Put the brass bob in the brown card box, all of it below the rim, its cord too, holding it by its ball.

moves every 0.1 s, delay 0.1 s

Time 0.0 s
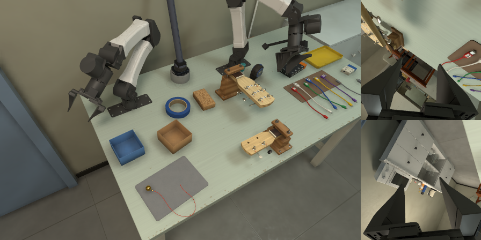C549 R409665397448557436580558485075 L618665465498573432573547549075

hold
R504501496501497499500
R511502490502493497493
R521504481504485494500
R532507472506477491494
R542509464508471488500
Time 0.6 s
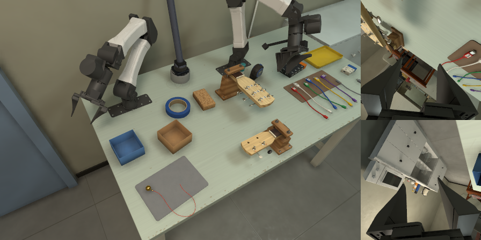C549 R418667389468564430586550507062 L618665465498573432573547549075

R548511461509468487495
R550512460509466487500
R550510459509466487494
R549509458508467487500
R549509457508468487496
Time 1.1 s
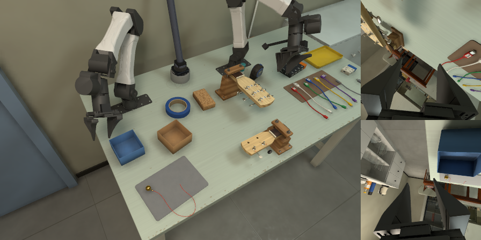C549 R441672369521575437577527558047 L618665465498573432573547549075

R549510457508469487500
R548511458507470488496
R547512461507471489500
R546512463507473489497
R542512465506477491500
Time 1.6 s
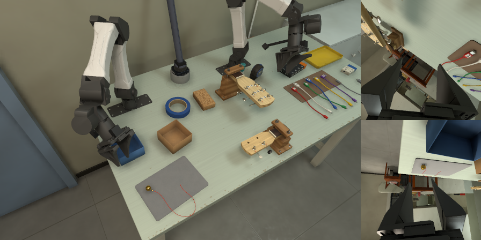C549 R460676352557573462548508587040 L618665465498573432573547549075

R537512469505481492500
R529511476504487495500
R522509483503492497500
R514506490
hold
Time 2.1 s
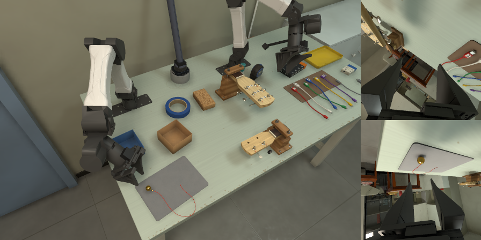C549 R473681340568570478531500595040 L618665465498573432573547549075

hold
R501500499
hold
R502503499
R505509500501500500500
R508517501503500501500
R510525501504500502500
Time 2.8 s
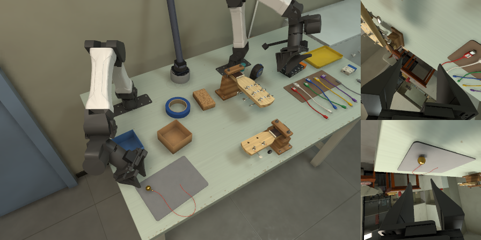C549 R474683340568570479530499595040 L618665465498573432573547549075

R509527501503500502500
R507525500502500502500
R504520500
R503515500
R501510500
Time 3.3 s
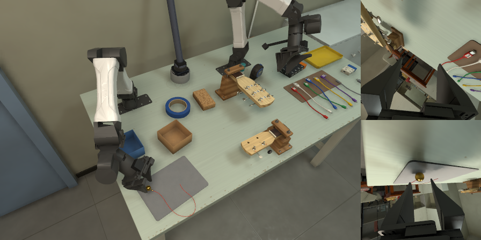C549 R478694341567572482530496595040 L618665465498573432573547549075

R500506499
hold
hold
R500501499500501500472
hold
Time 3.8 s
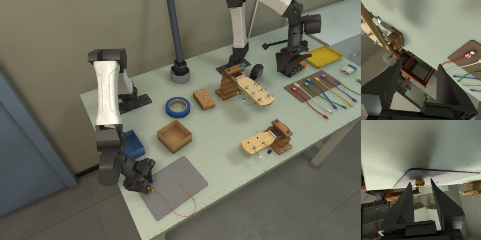C549 R478695341567572482530496595040 L618665465498573432573547549075

hold
R500501500
hold
R500496500
R500488500500500501490
R500473500
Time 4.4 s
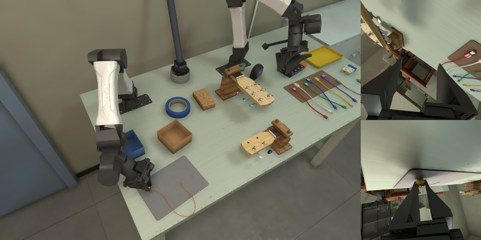C549 R478694341567572482530496595017 L618665465498573432573547549075

R501458499500500500500
R503447500500501499500
R506440503499501498500
R510438506499502497500
R514438508498503495500
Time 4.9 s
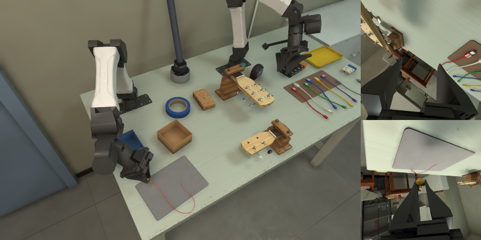C549 R479673341567572480531497595017 L618665465498573432573547549075

R516438510497504494500
R518438512497505493500
R518438514497506492500
R517438516497507492500
R515440519496507494500
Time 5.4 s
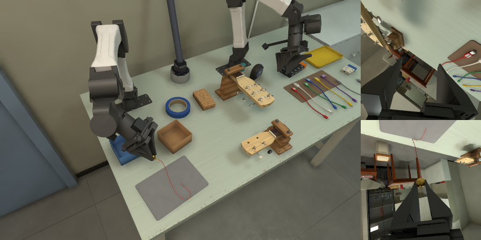C549 R488642346572563470540499592017 L618665465498573432573547549075

R512443522497508495500
R509450527498508496500
R506456532499509497500
R504459538499509499500
R503458543500509500500
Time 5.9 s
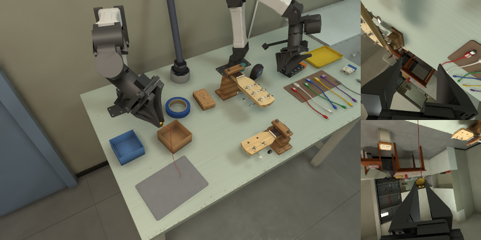C549 R492619359570557458551500586017 L618665465498573432573547549075

R503462548500509500500
R504467554500509500500
R504476555500509500500
R503485552500508500500
R502492547500508500500
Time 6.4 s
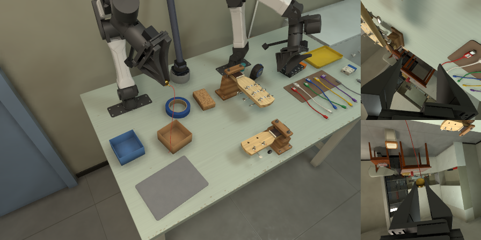C549 R495605383564557449562500579017 L618665465498573432573547549075

R501497541501507500500
R501499533501506500500
R501500526500506500500
R500501519
R500501513500504500500
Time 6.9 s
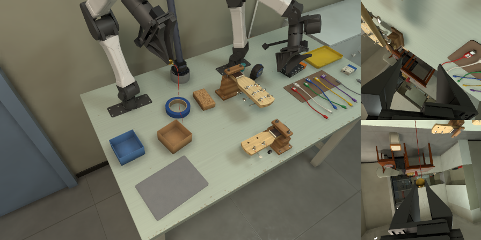C549 R496604397560557444568500573017 L618665465498573432573547549075

R500501508
hold
hold
hold
hold
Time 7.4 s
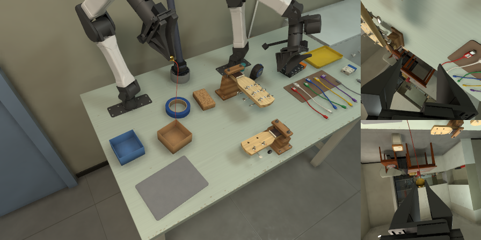C549 R496604400559557443569500572017 L618665465498573432573547549075

hold
hold
R498506500500501501509
R497514500
R497524499
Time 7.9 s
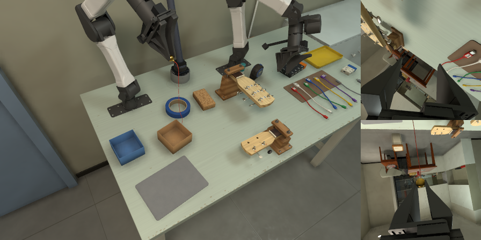C549 R495607400558558443570500572018 L618665465498573432573547549075

R498531498501500500509
R499540498
R499546498501500501500
R499550498502500502500
R500551499504500503500
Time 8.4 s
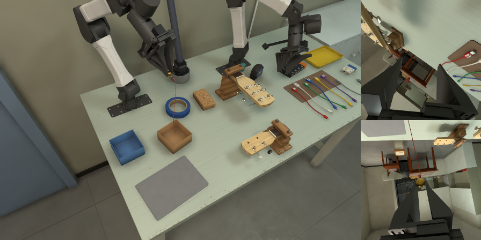C549 R494624399557560444570500571018 L618665465498573432573547549075

R501551499505500504500
R503551499506500505500
R505551499507501506500
R506551499508501506500
R506551499508501506500
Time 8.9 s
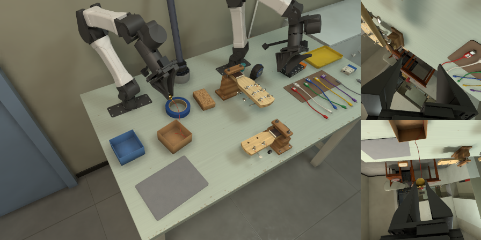C549 R495651399549572451571499570018 L618665465498573432573547549075

R506551499507501505500
R506549497507501504500
R506548496506501504500
R507546495505500503500
R508545494503500502500
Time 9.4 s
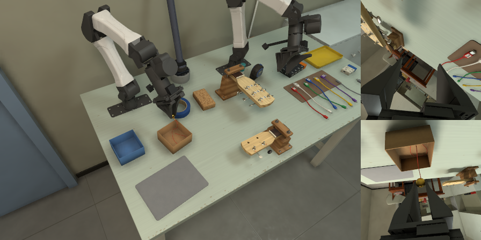C549 R497672398543580458572498569018 L618665465498573432573547549075

R508541493502500501500
R506537494
R505532495501500500500
R504527496
R504521497
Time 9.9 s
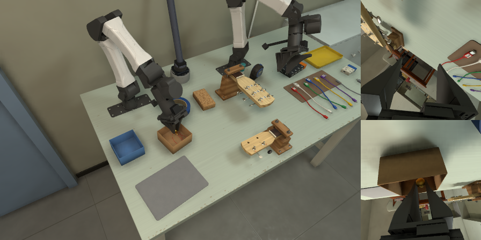C549 R500691395541582460573497568018 L618665465498573432573547549075

R503517498
R502510498
hold
R499503501
hold
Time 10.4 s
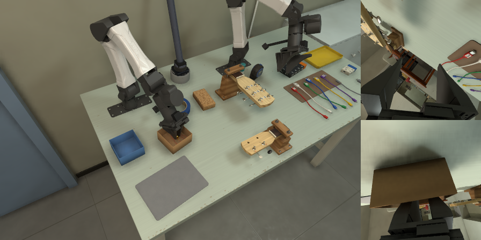C549 R501694394542581459573497569018 L618665465498573432573547549075

hold
hold
hold
hold
hold
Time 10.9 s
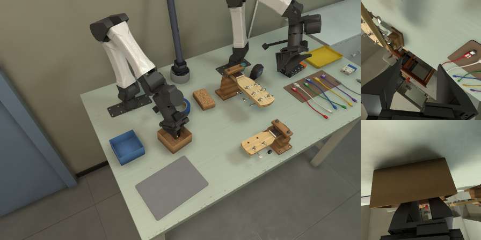C549 R501694394542581459573497569018 L618665465498573432573547549075

hold
hold
hold
hold
R498503502501499501510
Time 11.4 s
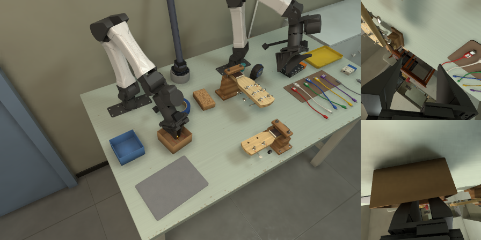C549 R501694394542581459573497569018 L618665465498573432573547549075

hold
hold
hold
R498500501500500501500
R498494501
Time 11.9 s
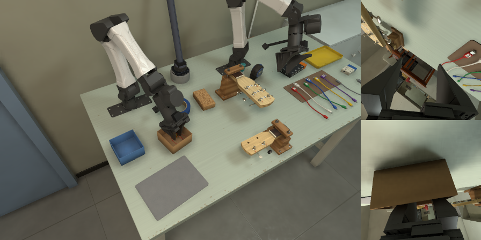C549 R501695394542582460572497569028 L618665465498573432573547549075

R498485501500500500500
R499471501498500499500
R499462501496500497500
R499456500492500493500
R500456499489500491509
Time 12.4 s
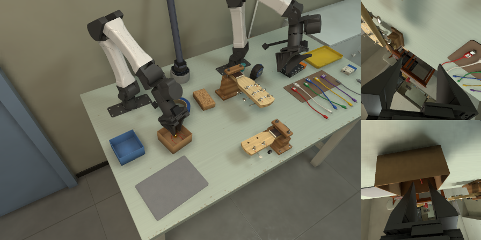C549 R500681394545577455572498569028 L618665465498573432573547549075

R501458499487501490500
R501461499487501490523
R500464499489501491500
R500468498492500493516
R500475499495500496500
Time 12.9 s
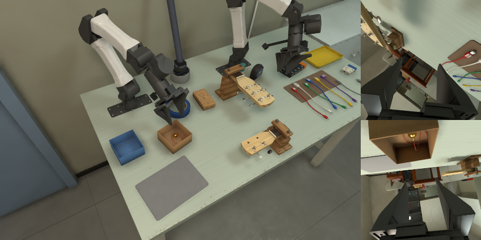C549 R501663394556560442572499569075 L618665465498573432573547549075

R499483500497500498500
hold
R499497500
hold
hold
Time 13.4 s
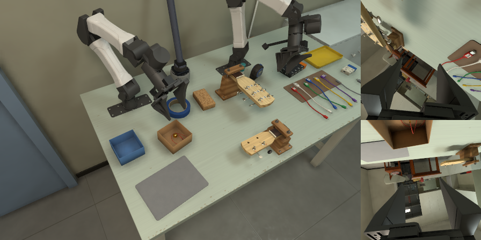C549 R501659394557557441572499569075 L618665465498573432573547549075

hold
hold
hold
hold
hold
